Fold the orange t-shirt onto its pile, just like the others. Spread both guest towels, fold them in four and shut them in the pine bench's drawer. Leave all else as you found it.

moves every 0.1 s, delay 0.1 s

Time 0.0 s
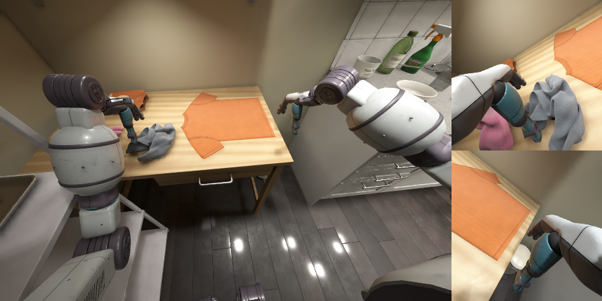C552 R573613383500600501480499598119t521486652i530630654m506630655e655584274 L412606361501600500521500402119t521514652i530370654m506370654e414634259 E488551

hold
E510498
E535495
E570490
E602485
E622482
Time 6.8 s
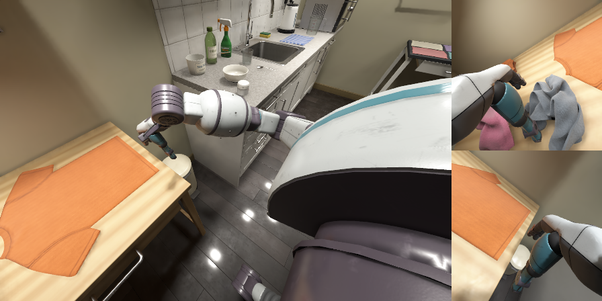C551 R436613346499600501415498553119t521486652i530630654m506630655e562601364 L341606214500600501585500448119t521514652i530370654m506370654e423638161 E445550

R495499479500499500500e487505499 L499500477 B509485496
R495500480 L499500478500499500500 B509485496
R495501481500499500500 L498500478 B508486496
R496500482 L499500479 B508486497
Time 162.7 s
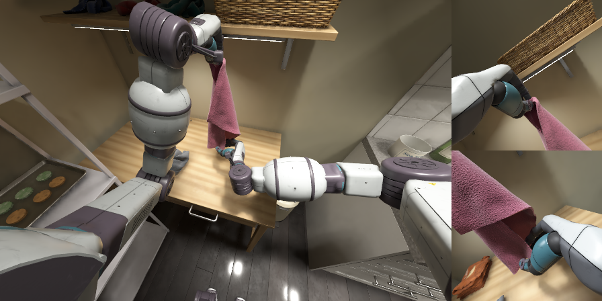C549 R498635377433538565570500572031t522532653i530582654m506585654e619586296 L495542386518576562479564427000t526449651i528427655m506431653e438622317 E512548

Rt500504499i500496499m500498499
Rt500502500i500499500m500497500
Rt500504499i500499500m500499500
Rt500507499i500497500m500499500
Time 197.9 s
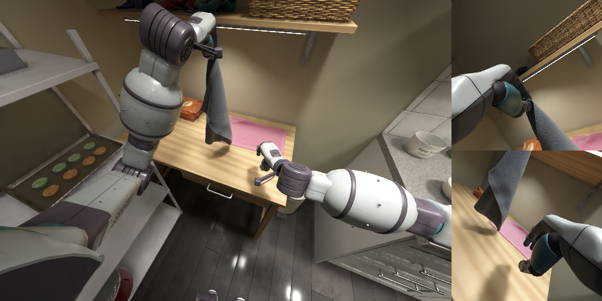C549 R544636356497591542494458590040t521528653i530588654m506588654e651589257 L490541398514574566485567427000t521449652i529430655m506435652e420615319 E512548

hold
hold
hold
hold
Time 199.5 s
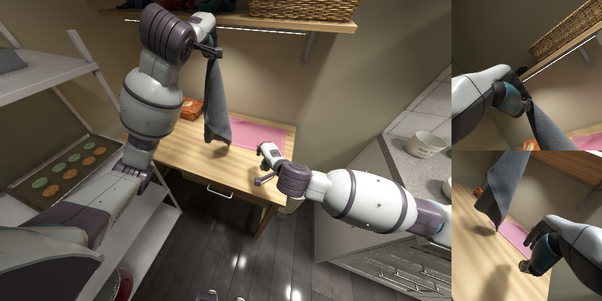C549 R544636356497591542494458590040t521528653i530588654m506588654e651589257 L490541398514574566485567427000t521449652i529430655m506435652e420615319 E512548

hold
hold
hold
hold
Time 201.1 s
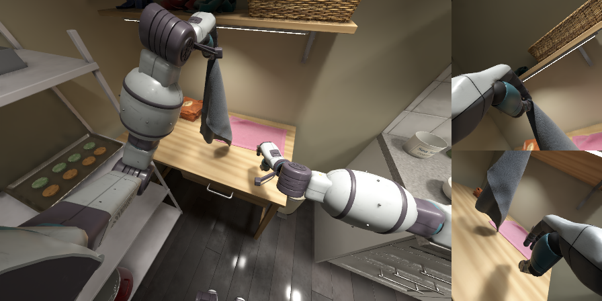C549 R544636356497591542494458590040t521528653i530588654m506588654e651589257 L490541398514574566485567427000t521449652i529430655m506435652e420615319 E512548

hold
hold
hold
hold
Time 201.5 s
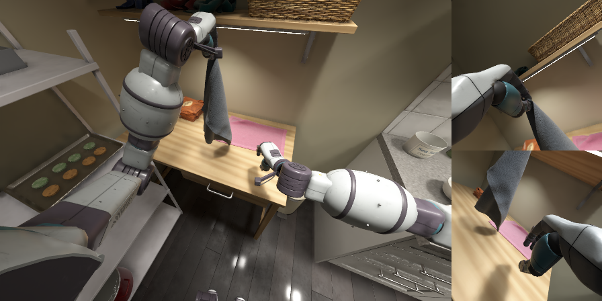C549 R544636356497591542494458590040t521528653i530588654m506588654e651589257 L490541398514574566485567427000t521449652i529430655m506435652e420615319 E512548

hold
hold
hold
hold
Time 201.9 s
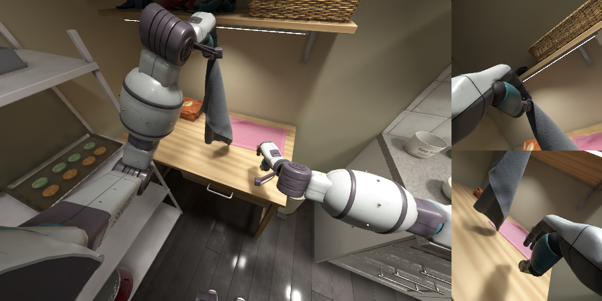C549 R544636356497591542494458590040t521528653i530588654m506588654e651589257 L490541398514574566485567427000t521449652i529430655m506435652e420615319 E512548

hold
hold
hold
hold
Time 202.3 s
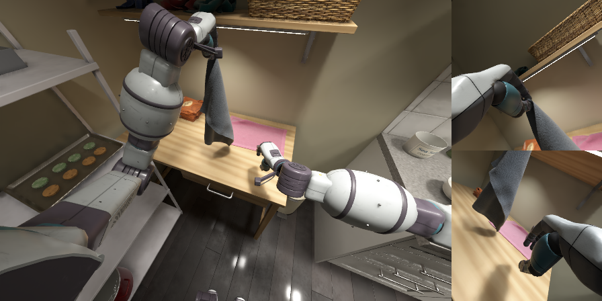C549 R544636356497591542494458590040t521528653i530588654m506588654e651589257 L490541398514574566485567427000t521449652i529430655m506435652e420615319 E512548

hold
hold
hold
hold
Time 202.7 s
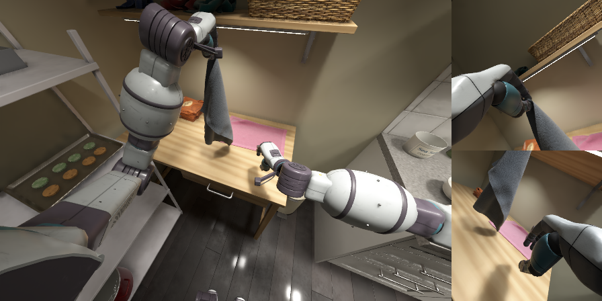C549 R544636356497591542494458590040t521528653i530588654m506588654e651589257 L490541398514574566485567427000t521449652i529430655m506435652e420615319 E512548

hold
hold
hold
hold
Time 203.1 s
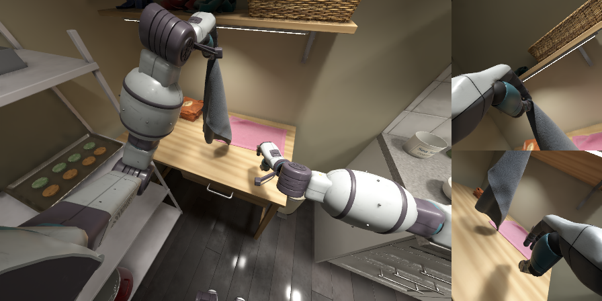C549 R544636356497591542494458590040t521528653i530588654m506588654e651589257 L490541398514574566485567427000t521449652i529430655m506435652e420615319 E512548

hold
hold
hold
hold
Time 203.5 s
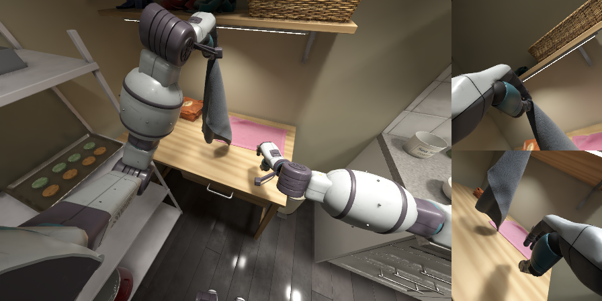C549 R544636356497591542494458590040t521528653i530588654m506588654e651589257 L490541398514574566485567427000t521449652i529430655m506435652e420615319 E512548

hold
R503500501500501502500
R506499503499502503500 L501500500500501500500
R507499504498502504500 L502499499499503500500
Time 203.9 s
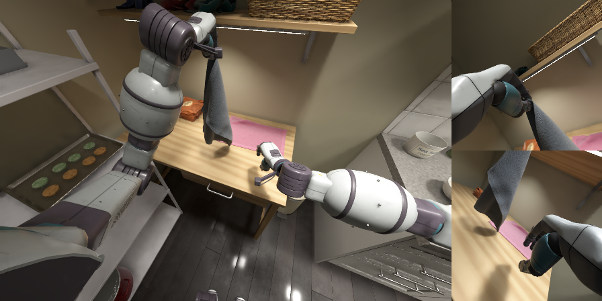C549 R544636357496591542495458590040t521528653i530588654m506588654e651589257 L490541398514574566485567427000t521449652i529430655m506435652e420615319 E512548

R507498504499502504500 L502499499499504501500
R507498504499502504500 L501499499500505501500
R507499503499502504500 L502499499500507501500
R507498504499502504500 L503498499499509500500
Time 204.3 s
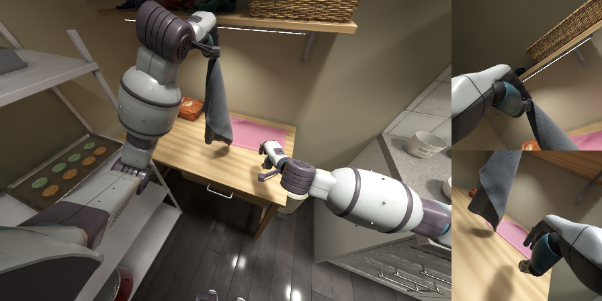C549 R546636358492591540500459591040t521528653i530588654m506588654e652588255 L491541397516575565481567428000t521449652i529430655m506435652e419615319 E512548

R507499504499502504500 L504498499499510501500
R507499504499502504500 L504499499499511501500
R507499503498502504500 L505498499499512501500
R507498504498502504500 L505498499499513501500
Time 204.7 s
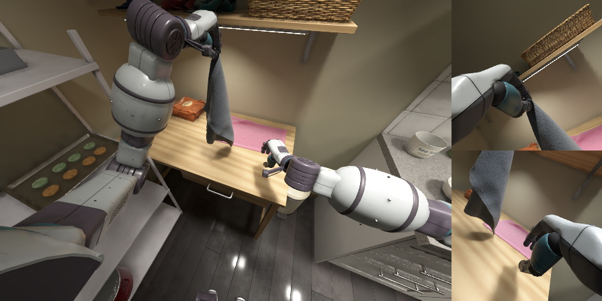C549 R549635360488591539504461592040t521528653i530588654m506588654e654587253 L493541397523576561470565430000t521449652i529430655m506435652e416613319 E512548

R507498504499502504500 L505497499499514501500
R507499504499502504500 L506498499498515502500
R507499504499502504500 L507498498498516502500
R507498504499502504500 L507497499499517502500
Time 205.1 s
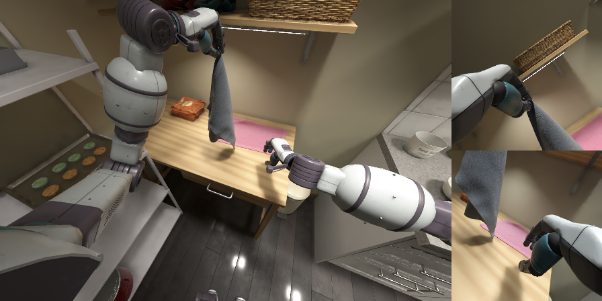C549 R552635361484591538509463593040t521528653i530588654m506588654e655586252 L496540396533577554456563436000t521449652i529430655m506435652e413611320 E512548

R507499503499502504500 L507497499499518501500
R507499503499502504500 L507497499498518502500
R507499503499502504500e503494498 L507498499498518502500
R507499504498503504500e503494499 L508497499498518502500
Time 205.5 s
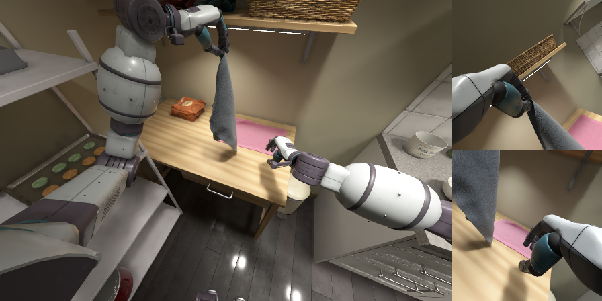C549 R554634362480591537513466593040t521528653i530588654m506588654e656585250 L499539395542579544440561448000t521449652i529430655m506435652e410607322 E512548

R508498504498503503500 L508497499498518502500
R507499504499502504500 L509497499498518502500
R507499504499502504500 L509497499498518502500
R507499503499502504500 L509497499498518502500
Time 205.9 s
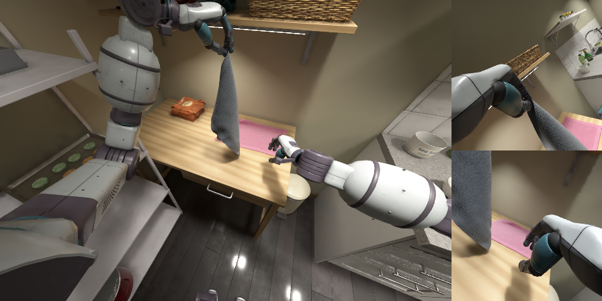C549 R557633364477591535518468593040t521528653i530588654m506588654e657584249 L502538394548581532428558461000t521449652i529430655m506435652e412602325 E512548

R507498504499502504500 L508496499498518502500
R507499503499502504500 L507497499498517502500
R507499504499502504500 L508497500499517502500
R507499503499502504500 L508497500499516502500
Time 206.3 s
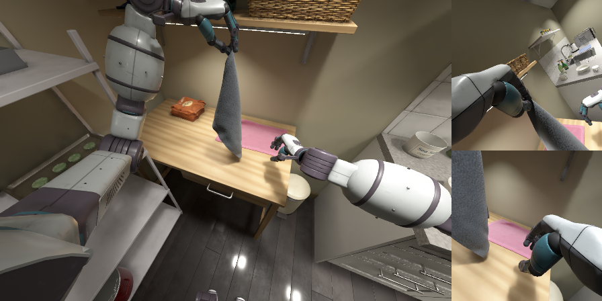C549 R560633365472590535523471593040t521528653i530588654m506588654e658583247 L506537393552584516418555482000t522449652i528430655m506435652e416597330 E512548

R507499504498502504500 L508498499498515502500
R507499504498502504500 L507498499498513502500
R507498504499502504500 L507498499499512501500
R507499503499502504500 L505498500499511501500
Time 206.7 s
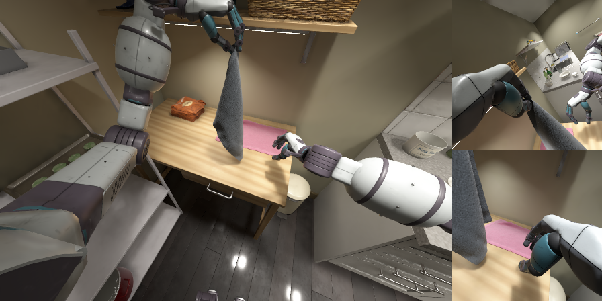C549 R562632367468589533527475593040t521528653i530588654m506588654e658582246 L509536392552585503415552499000t522449652i528430655m506435652e422591335 E512548

R507499503499502504500 L505499500499510502500
R507499503499502504500 L505498499499509502500
R507499503499502504500 L505499499499508501500
R507499504499502504500 L503499500499506501500
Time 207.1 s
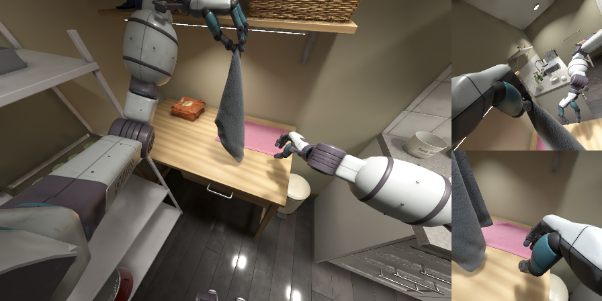C549 R565632368464587533531478592040t521528653i530588654m506588654e659582245 L511535391551586495415551511000t522449652i528430655m506435652e427587338 E512548

R507498504499502504500 L502499500500505501500
R507499503499502503500 L502499500500503501500
R506499503498502503500 L501500499500502500500
R504500502 L501499500500501500500
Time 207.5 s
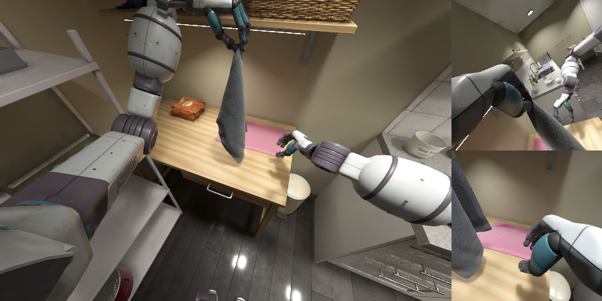C549 R568631370460586533534481592040t521528653i530588654m506588654e660581244 L512535391549587491415550517000t522449652i528430655m506435652e429584339 E512548

R502499501500501501500 L500500500
hold
hold
hold
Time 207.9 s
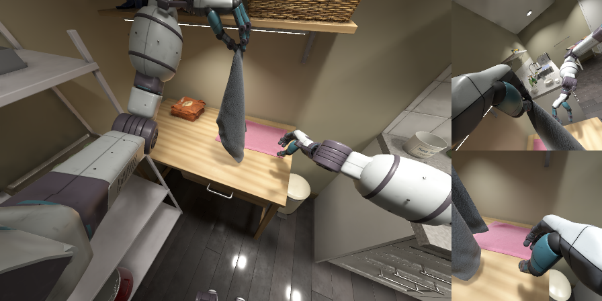C549 R569631370459585533536482592040t521528653i530588654m506588654e660581243 L513535391549587490415550517000t522449652i528430655m506435652e429584339 E512548

hold
hold
hold
hold
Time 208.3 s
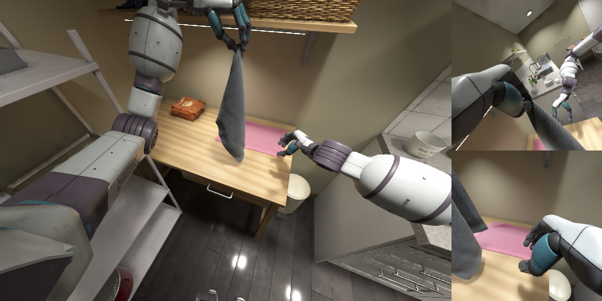C549 R569631370459585533536482592040t521528653i530588654m506588654e660581243 L512535391549587490415550517000t522449652i528430655m506435652e429584339 E512548

hold
hold
hold
hold
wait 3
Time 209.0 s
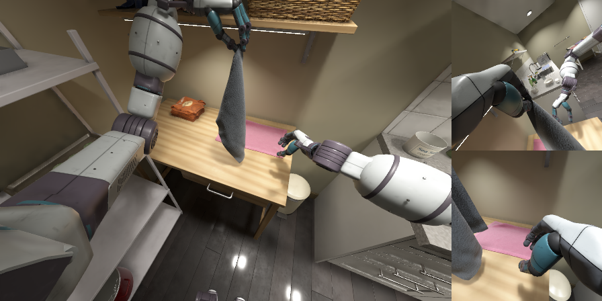C549 R569631370459585533536482592040t521528653i530588654m506588654e660581243 L512535391549587490415550517000t522449652i528430655m506435652e429584339 E512548

hold
hold
hold
hold
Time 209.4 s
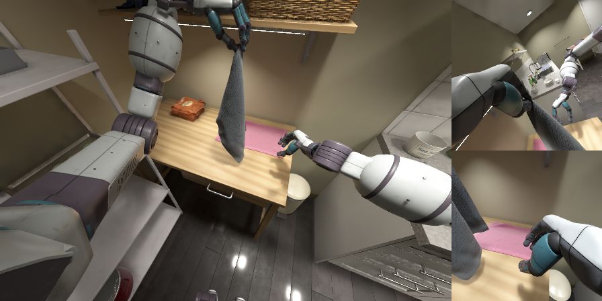C549 R569631370459585533536482592040t521528653i530588654m506588654e660581243 L512535391549587490415550517000t522449652i528430655m506435652e429584339 E512548

hold
hold
hold
hold
R498497509499496501500e500492509
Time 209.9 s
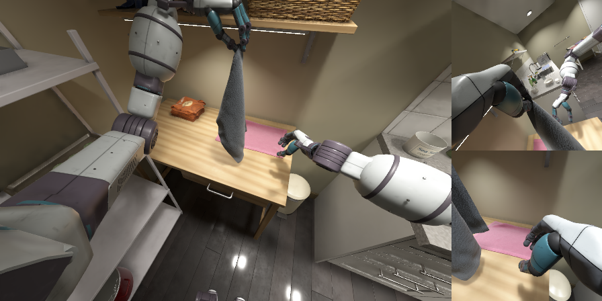C549 R569631370459585533536482592040t521528653i530588654m506588654e660581243 L512535391549587490415550517000t522449652i528430655m506435652e429584339 E512548

R495493519499491501500
R493489525499489501500
R493490524499489501500
R493490523499489501500
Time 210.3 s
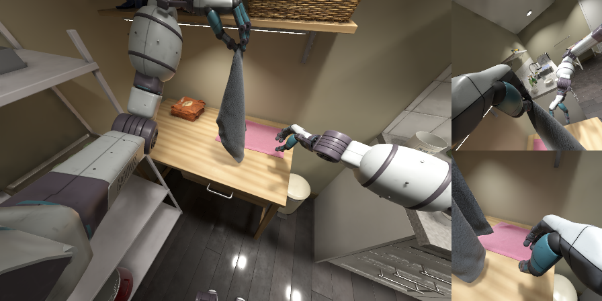C549 R566628377455585527526484595040t521528653i530588654m506588654e659577248 L512535391549587490415550517000t522449652i528430655m506435652e429584339 E512548

R493490522499489501500
R492491521499489501500
R491493520499489502500
R491494520499489501500e492482524
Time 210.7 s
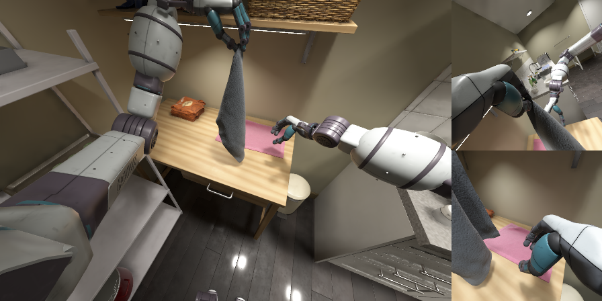C549 R563625384451585519512486598040t521528653i530588654m506588654e657572257 L512535391549587490415550517000t522449652i528430655m506435652e429584339 E512548

R491494519499489501500
R490493519499489501500
R489496517498490501500
R488496517499490501500
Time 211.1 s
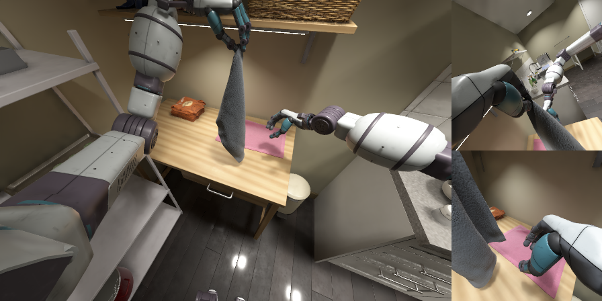C549 R559623393447584508495488599040t521528653i530588654m506588654e654566267 L513535391549587490415550517000t522449652i528430655m506435652e429584339 E512548

R488496516499489501500
R488497515499489502500
R487498514499489502500
R486500513499490501500
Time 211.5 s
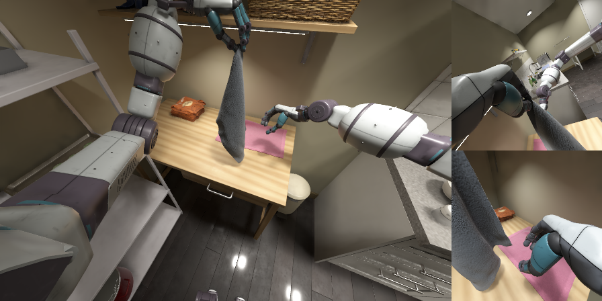C549 R554621399445584498481489598040t521528653i530588654m506588654e648566276 L512535391549587490415550517000t522449652i528430655m506435652e429584339 E512548

R485500513499490500500
R485500513499490501500e481507521
R484500512499490501500e479507521
R484500512499490501500e478508521
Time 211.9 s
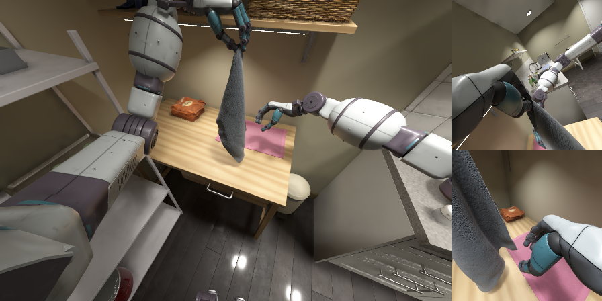C549 R548621403445583490468491594040t521528653i530588654m506588654e640570284 L512535391549587490415550517000t522449652i528430655m506435652e429584339 E512548

R483500512499490500500 L500499500
R483502511499490500500
R482502511499490500500
R482502510499491501500
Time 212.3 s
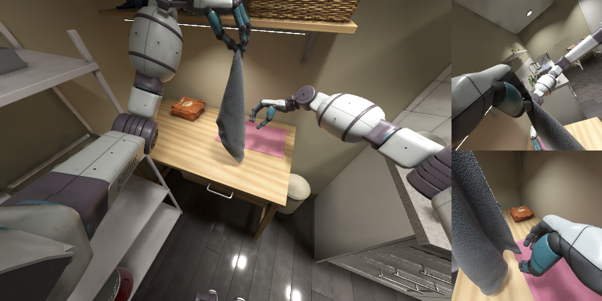C549 R541622408447582480454492588040t521528653i530588654m506588654e631574292 L512535391549587490415550517000t522449652i528430655m506435652e429584339 E512548

R483503509499491501500
R489502505499494500500
hold
R500500500
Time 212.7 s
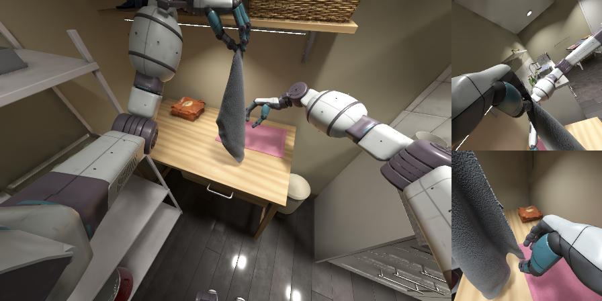C549 R535622410449582473445493583040t521528653i530588654m506588654e621576299 L512535391549587490415550517000t522449652i528430655m506435652e430584339 E512548

hold
hold
hold
hold
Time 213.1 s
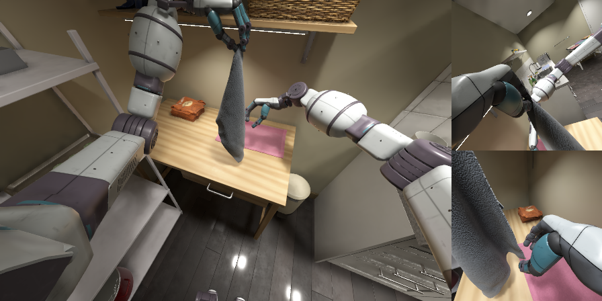C549 R535623410449582473445493583040t521528653i530588654m506588654e621576300 L512535391549587490415550517000t522449652i528430655m506435652e429584339 E512548

R500500501
R501500501
hold
hold
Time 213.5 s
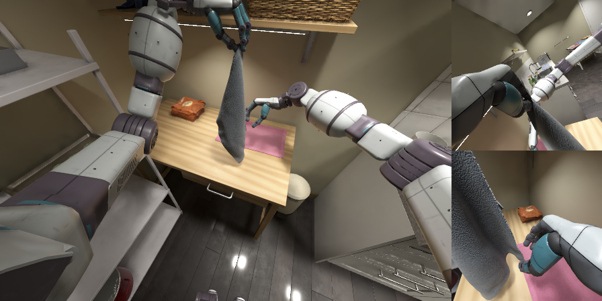C549 R535623411449582473445493583040t521528653i530588654m506588654e621576300 L512535391549587490415550517000t522449652i528430655m506435652e429584339 E512548

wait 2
R496506499t500501500
R493512498i500499500m500499500
R490516497500501500500e498506500
R491515498t500501500e499504499
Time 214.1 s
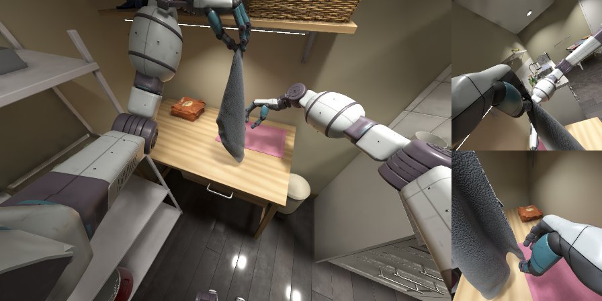C549 R534625410449582473445493583039t521528653i530588654m506588654e620577300 L512535391549587490415550517000t522449652i528430655m506435652e429584339 E512548

R491514498t500503500i500499500
R491514497t500501500m500499500
R491515497500501500500t500503500i500498500
R492514497t500499500i500499500
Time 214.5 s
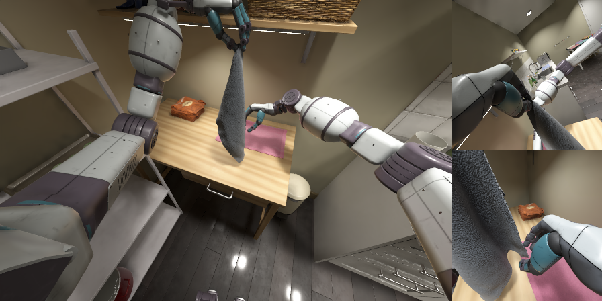C549 R530631409449582474446493584036t521530653i530587654m506587654e619579300 L512535391549587490415550517000t522449652i528430655m506435652e429584339 E512548

R495509498
Rt500499500
hold
Rt500502500i500499500m500499500
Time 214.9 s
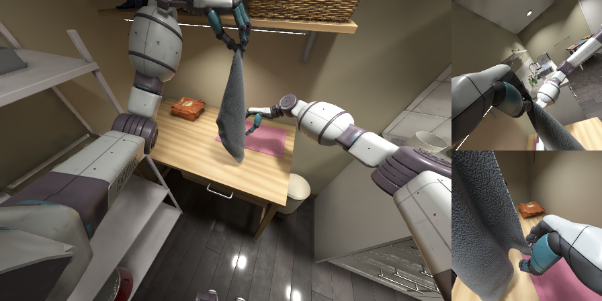C549 R528635408449582474446493584036t521530653i530586654m506586654e618581299 L512535391549587490415550517000t522449652i528430655m506435652e429584339 E512548

hold
Rt501507498i500496499m500498499
Rt500502500i500498500m500498500
Rt500504500i500498500m500499500
Rt500507499i500496499m500498500
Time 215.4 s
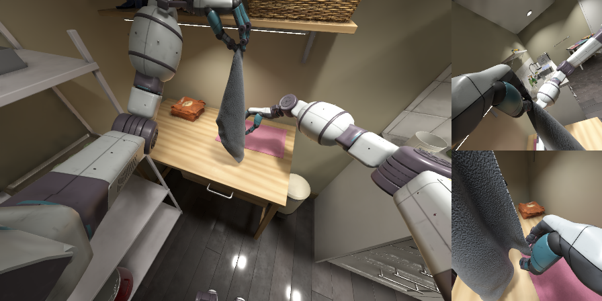C549 R528635408449582474446493584029t522534653i530583654m506584654e618581299 L512535391549587490415550517000t522449652i528430655m506435652e429584339 E512548

Rt499500500i500499500m500498500
Rt500498500i500501500m500500501
Rt500502500i500499500m500499500
Rt500498501i500501501m500499500
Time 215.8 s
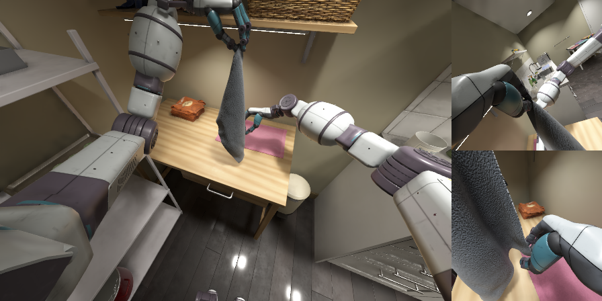C549 R528635408449582474446493584026t521536652i530581654m506583654e618581299 L512535391549587490415550517000t522449652i528430655m506435652e429584339 E512548

Rt500499501
Rt500505499i500497499m500497499
Rt500501500i500498500m500499500
Rt500502500i500496500m500496500
Rt500502500i500499500m500499500
Rt501512497i500493498m500497499
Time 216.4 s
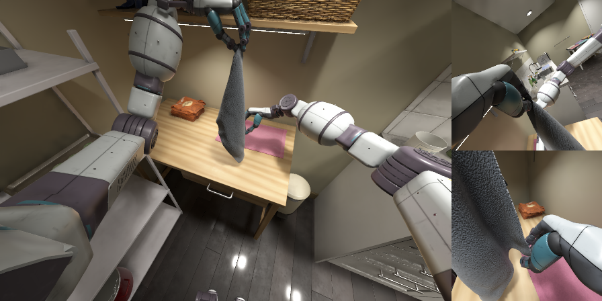C549 R528635408449582474446493584021t522538653i530579655m506579654e618581299 L512535391549587490415550517000t522449652i528430655m506435652e429584339 E512548

Rt500500501i500499500m500498500
Rt500502500i500498500m500499500
Rt499495502i500503501m500501501
Rt500500501i500499501m500498501
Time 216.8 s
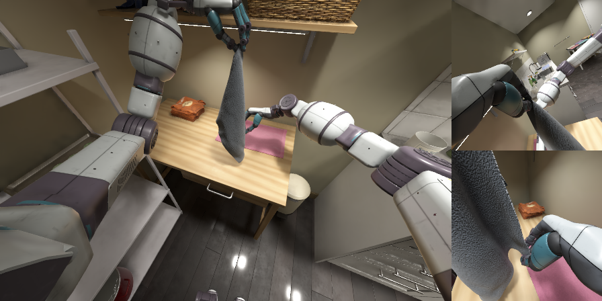C549 R528635408449582474446493584016t522541653i530577654m506578654e618581299 L512535391549587490415550517000t522449652i528430655m506435652e429584339 E512548

Rt500504499i500498500m500499500
Rt501515495i500491497m500495498
Rt500501500i500498500m500498500
Rt500498502i500498501m500496501
hold
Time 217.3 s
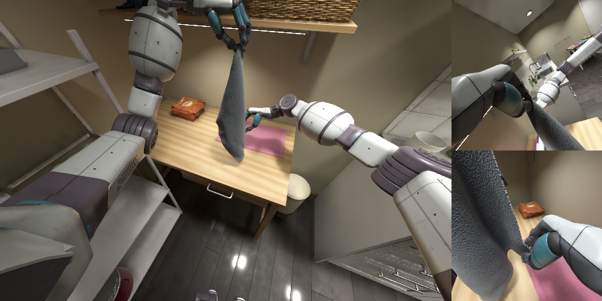C549 R528635408449582474446493584006t522547652i530573654m506574654e618581299 L512535391549587490415550517000t522449652i528430655m506435652e429584339 E512548

Rt501506498i500496499m500497499
Rt502518494i500489496m500494497
Rt503526490i499484494m500491496
Rt502525490i499484494
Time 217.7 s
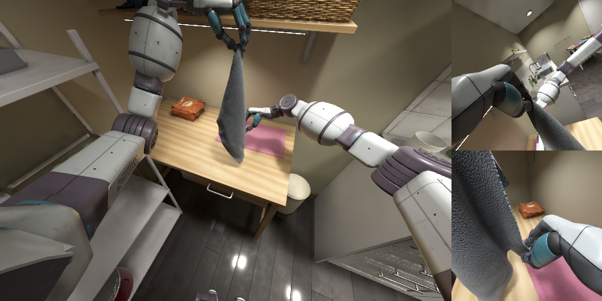C549 R528635408449582474446493584001t522549652i530570654m506569653e618581299 L512535391549587490415550517000t522449652i528430655m506435652e429584339 E512548

hold
Rt503525490i500483493
Rm501495498
hold
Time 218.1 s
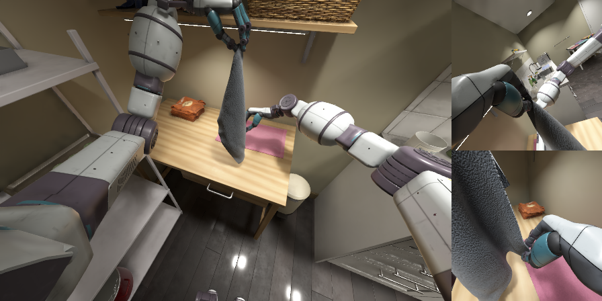C549 R528635408449582474446493584000t522550652i530571654m506567653e618581299 L512535391549587490415550517000t522449652i528430655m506435652e429584339 E512548

Ri499482493
hold
hold
hold
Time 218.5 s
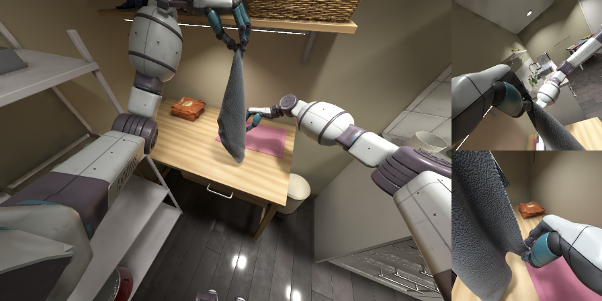C549 R528635408449582474446493584000t522550652i530571654m506567653e618581299 L512535391549587490415550517000t522449652i528430655m506435652e429584339 E512548

hold
hold
R499500499
hold
